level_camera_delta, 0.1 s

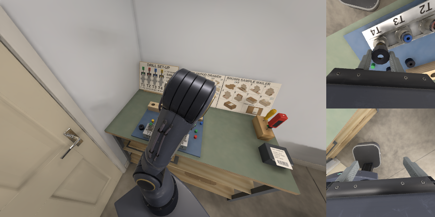R 502 401 -56, 0 100 0, 59 0 -80, 110. L 134 587 397, 0 100 0, -68 0 73, 41. Base. Head 54 45. Camera 1597, 0 71 71, 100 0 0

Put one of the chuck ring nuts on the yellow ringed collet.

R500500500500500500500 L499507500500500500490 B500500500 E499500
